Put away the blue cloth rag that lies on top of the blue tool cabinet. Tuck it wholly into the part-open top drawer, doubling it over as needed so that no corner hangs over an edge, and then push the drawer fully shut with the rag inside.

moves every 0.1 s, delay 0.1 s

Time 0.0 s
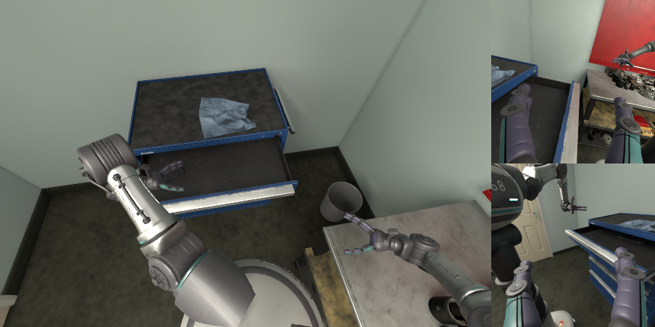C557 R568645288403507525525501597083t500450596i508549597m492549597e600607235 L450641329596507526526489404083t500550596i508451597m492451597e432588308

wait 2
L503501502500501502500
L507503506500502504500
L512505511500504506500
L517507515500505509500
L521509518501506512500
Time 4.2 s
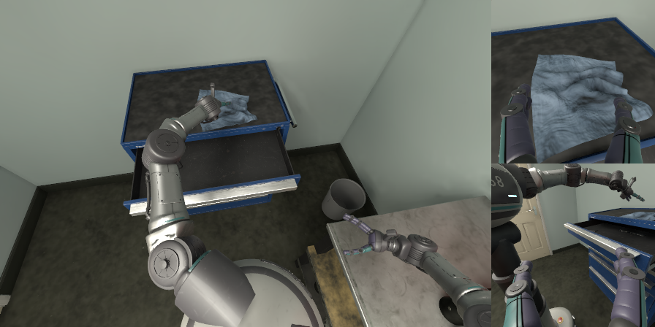C557 R568647288404507525525501597083t500450596i508549597m492549597e600608236 L471638409502556583599509492083t500550596i508451597m492451597e451602323

R500519499e500520500 L500519500e500520500
R500520499e500520500 L499520500e500520500
R500516500e500518499 L500516500e500518500
R500509500e500512498 L500509500e499514499
hold
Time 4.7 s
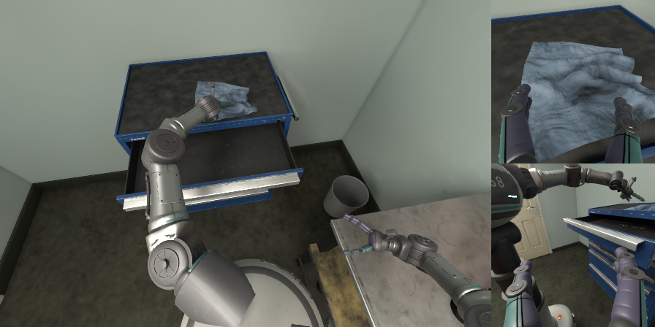C557 R568646288403507525525501597083t500450596i508549597m492549597e600608235 L471637409502556583599509492083t500550596i508451597m492451597e451602323

hold
hold
hold
hold
L502507506502500500500t500497500i500503500m500503500
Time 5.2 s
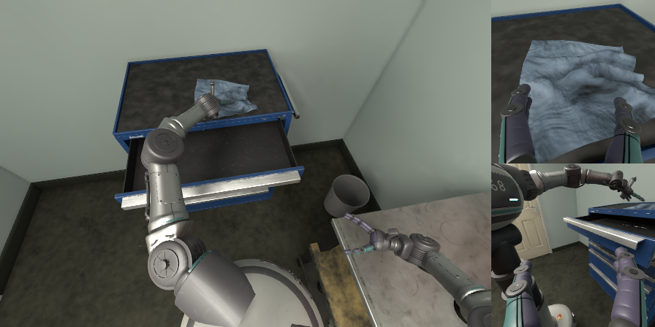C557 R568645288403507525525501597083t500450596i508549597m492549597e600607235 L471637409502556583599509492083t500550596i508451597m492451597e451602323

L503513513505501500500t500493500i500507500m500507500
L504516514505501500500t500490500i500510500m500510500
L503517511504501500500t500491500i500508500m500508500
L501516506t500491501i500506501m500506501
L500513502t500503500i500500499m500500499
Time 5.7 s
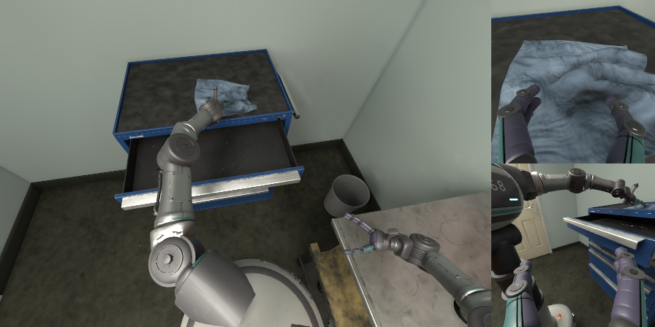C557 R568645288403507525525501597083t500450596i508549597m492549597e600607235 L473644415503550586599510491067t500539596i508461597m492461597e458608325

L500509500t500502500i500502500m500502500
L500506500t500500499
Lt500496500i500502500m500502500
Lt500482500i500514500m500514500
Lt500469495i500525497m500526497
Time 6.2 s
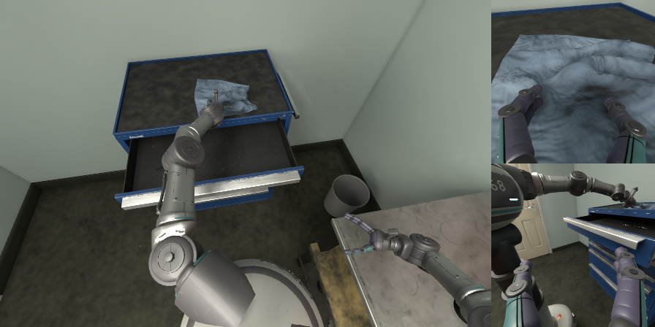C557 R568645288403507525525501597083t500450596i508549597m492549597e600607235 L473647416504550587599509491060t500537597i508466597m492465597e460611326

Lt500467493i500525496m500526496
Lt500481494i500515497m500519497
Lt500498499i500503500m500511499
Lt500506503i500498502m500506500
L501502500500500501500t500514505i500491503m500500501
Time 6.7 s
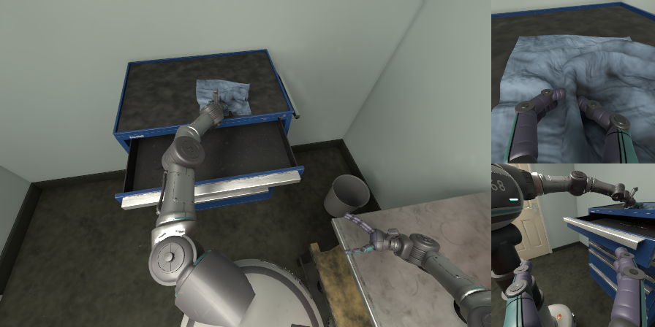C557 R568645288403507525525501597083t500450596i508549597m492549597e600607235 L473647416503550587599510491015t500509592i508487595m492479596e460611326

L501502500500501501500t500509504i500495502m500503501
L501502500499501501500t500509502i500493501m500499501
L500502500499501501500t500502500i500498500m500502501
L500501500500501501500t500504500i500495500m500498501
L499501500500501501500t500501500i500499500m500500501
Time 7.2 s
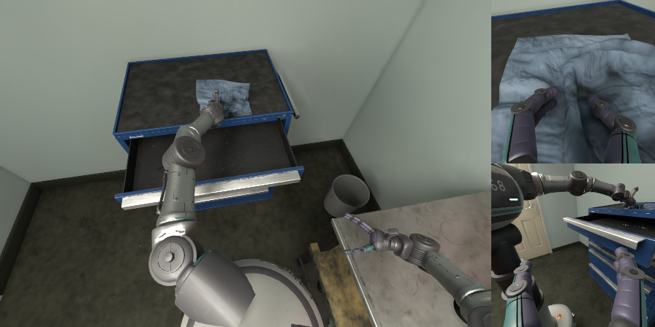C557 R568645288403507525525501597083t500450596i508549597m492549597e600607235 L473647416503550587599513490031t500521596i508480597m492478597e461611326

L499502500500501502500t500502500i500499500m500499500
L500502500500501502500t500499500i500501500m500501500
L500502499500501502500t500496499i500503499m500503499
L499502499499502503500t500487497i500510498m500511498
L499502500499502504500t500477490i500518494m500519494
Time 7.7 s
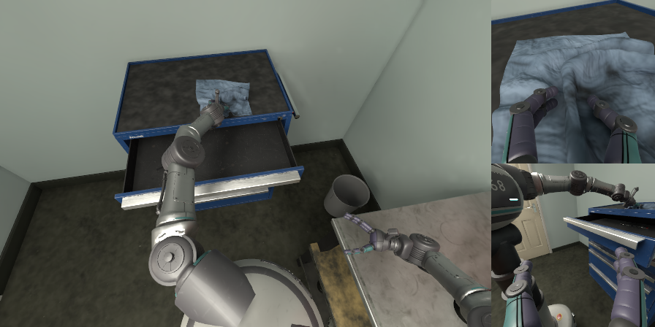C557 R568645288403507525525501597083t500450596i508549597m492549597e600607235 L473647416503550587598517487026t500518595i508481596m492481596e460611326

L499502500500502504500t500469481i500525489m500526488
L500502500500502504500t500476484i500522490m500526488
L500502500500503505500t500487493m500521491
L501502499500504506500t500491496i500515494m500515494
L500502500500504506500t500490494i500517492m500516493
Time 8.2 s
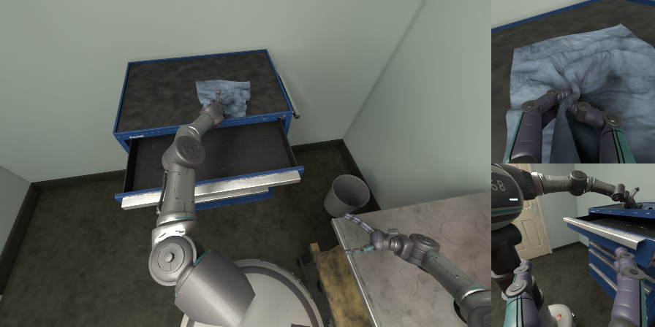C557 R568645288403507525525501597083t500450596i508549597m492549597e600607235 L473647416503549587596524483000t500498588i508493593m492494593e461611326

L500502500500504507500t500487492i500519490m500518491
L501502500500504507500t500486490i500520489m500519490
Lt500485489i500520488m500519489
L500502500500501502500t500484488i500521487m500520488
hold
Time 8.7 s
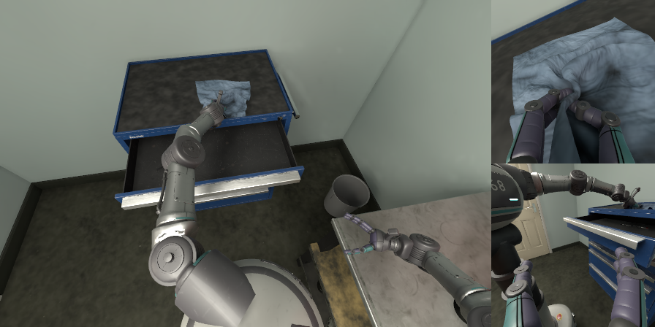C557 R568645288403507525525501597083t500450596i508549597m492549597e600607235 L473647416503549587592534478000t500498589i508494595m492495594e460611326

hold
hold
R500498500 L499500500t500484487
R500494500e500494500 L499496500i500522486e500495501
R500489500e500489500 L500489500e501489501
R500484500e500484500 L500483500t500487490i500519489m500517490e501485500
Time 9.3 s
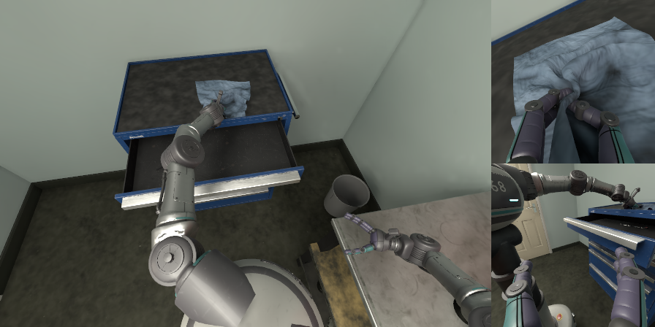C557 R568644288403507525525501597083t500450596i508549597m492549597e600606235 L473647415503549587591534478000t500498590i508494595m492495595e460611326

R500479500e500480499 L500479500t500493496i500513493m500512494e500481500
R499475500e500477499 L500476500t500497499i500509496m500508497e499477500
R499475500e500476499 L500475499e499476500
R500480499e500480500 L499479499i500510495m500509496e499480500
R500485499e500485500 L499484500t500495498e500485500
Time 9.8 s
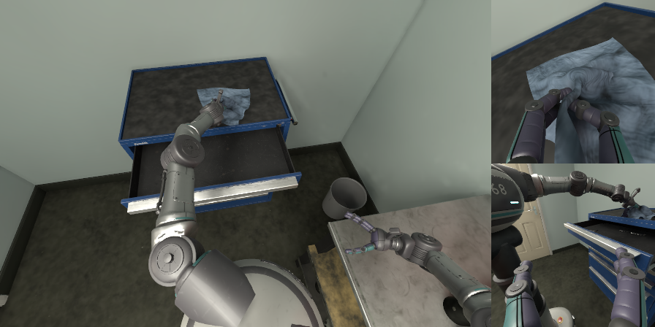C557 R568643288403507525525501597083t500450596i508549597m492549597e600604235 L473645415503549587591534478000t500499591i508494596m492495595e460608326

R500486500e500487500 L500486500e500486501
R500483500e500484500 L501483500i500511495e500484500
R500481500e500482500 L500481500m500510496e500482500
R500480500e500481500 L500480500e500480500
R500479500e500479500 L499479499e500478501
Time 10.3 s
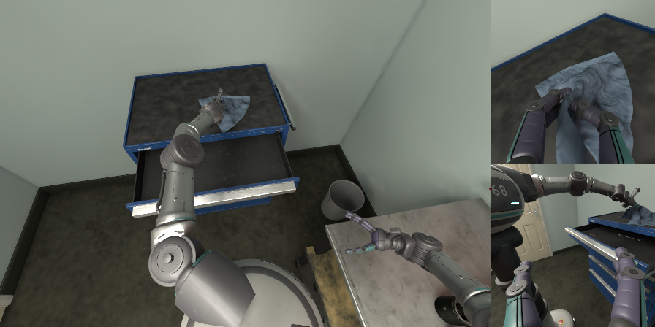C557 R568643288403507525525501597083t500450596i508549597m492549597e600606234 L473646415503549587591534478000t500499591i508494596m492495596e460610326

R500480499e500480500 L500480499t500494497m500510495e499479500
R500480499e500480500 L500480500i500511494e500481500
R500479500e500479500 L500479500e501480500
R499481500e500480501 L500480500e501480500
R499480500e500479500 L500479500e500479500
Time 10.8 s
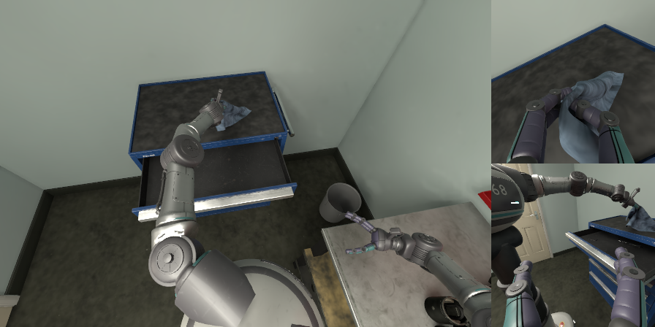C557 R568643288403507525525501597083t500450596i508549597m492549597e600606234 L473646415503549587591534478000t500499591i508494596m492495596e460610326

R500478500e500478500 L500477500e500478500
R500478499e500478500 L500478499e500478500
R500481499e500481500 L500481499e500481500
R500484500e500484500 L500484500e500485500
R500481500e500482500 L499482500e500482500
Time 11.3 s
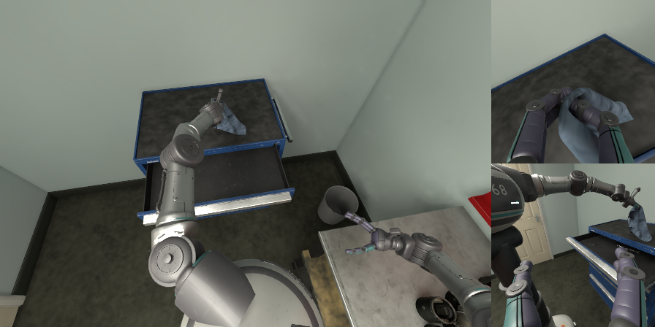C557 R568643288403507525525501597083t500450596i508549597m492549597e600604235 L473646415503549587591534478000t500499591i508494596m492495596e460609326

R500481500e500482500 L499481500e500481500
R500484499e500483501 L500483499e500483501
R500487499e500485502 L500487499e501485501
R500492500e500490501 L500491500e503491500
R500497500
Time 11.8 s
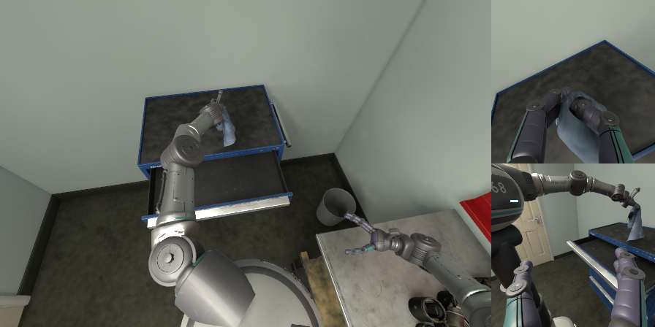C557 R568644288403507525525501597083t500450596i508549597m492549597e600607235 L473647415503549587591534478000t500499591i508494596m492495596e460611326

hold
hold
hold
hold
hold
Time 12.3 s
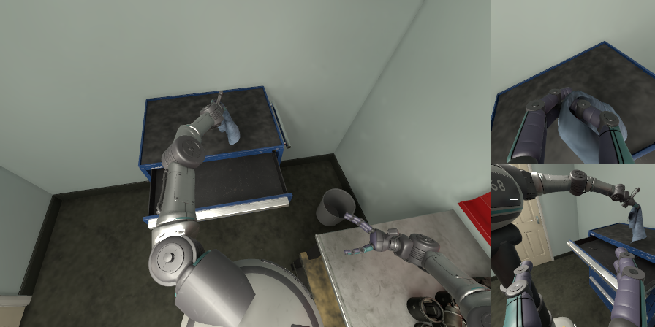C557 R568645288403507525525501597083t500450596i508549597m492549597e600607235 L473648415503549587591534478000t500499591i508494596m492495596e461611326

hold
hold
hold
hold
hold
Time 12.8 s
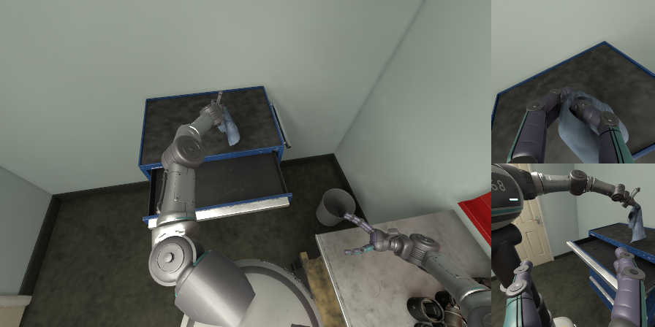C557 R568645288403507525525501597083t500450596i508549597m492549597e600607235 L473648415503549587591534478000t500499591i508494596m492495596e460611326

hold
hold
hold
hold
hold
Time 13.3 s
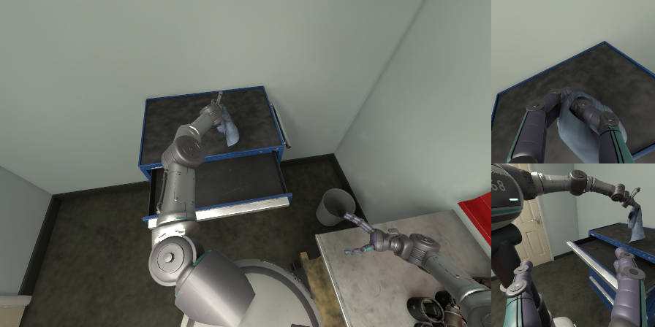C557 R568645288403507525525501597083t500450596i508549597m492549597e600607235 L473648415503549587591534478000t500499591i508494596m492495596e460611326

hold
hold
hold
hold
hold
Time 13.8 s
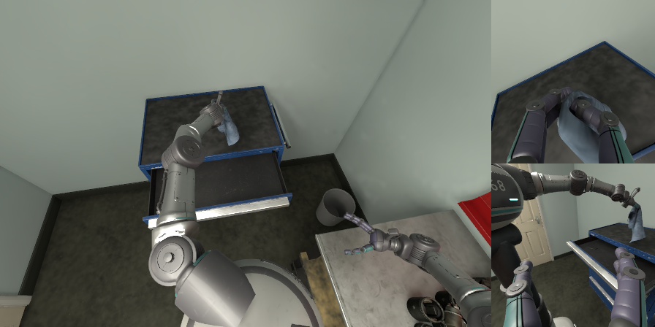C557 R568645288403507525525501597083t500450596i508549597m492549597e600607235 L473648415503549587591534478000t500499591i508494596m492495596e460611326

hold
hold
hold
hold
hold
